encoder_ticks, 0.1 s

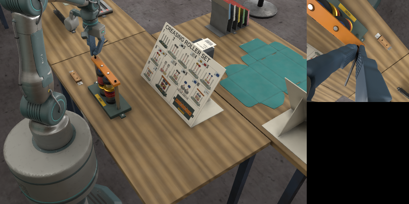R joints -25 4 121 0 57 10, 381 162 215, -4 -1 -100, -25 97 0, 4. Torso joints 158. Base. Camera -264 -873 1111, 49 50 -71, 71 -70 0
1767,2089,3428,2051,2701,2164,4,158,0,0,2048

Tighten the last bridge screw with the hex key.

1762,2087,3430,2044,2701,1860,0,158,0,0,2048
